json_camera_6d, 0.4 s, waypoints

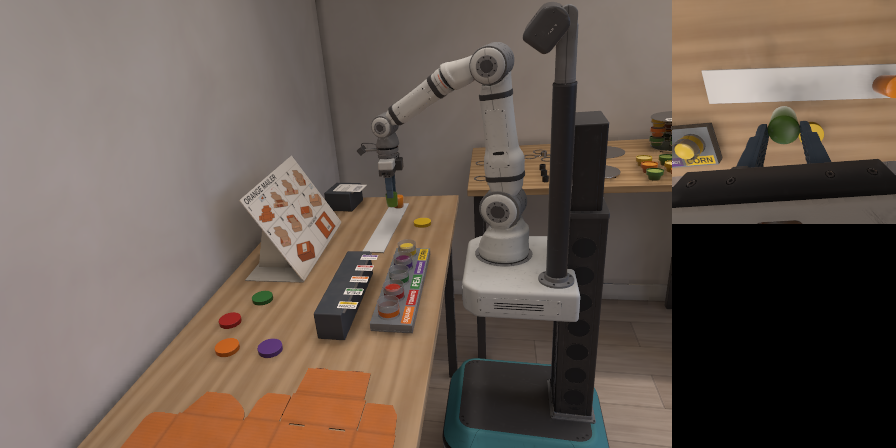R 182 -106 1667, 13 91 40, 27 -42 87, 39. Base. Camera 730, -13 -91 -39
{"arm": {"position": [0.182, -0.106, 1.667], "rotation": [-0.954, 0.007, 0.298, 0.267, -0.423, 0.866], "gripper": 0.039}, "base": [0.000, 0.000, 0.000]}

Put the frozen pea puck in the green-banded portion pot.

{"arm": {"position": [0.171, -0.044, 1.529], "rotation": [-0.954, 0.006, 0.299, 0.270, -0.417, 0.868], "gripper": 0.035}, "base": [0.000, 0.000, 0.000]}
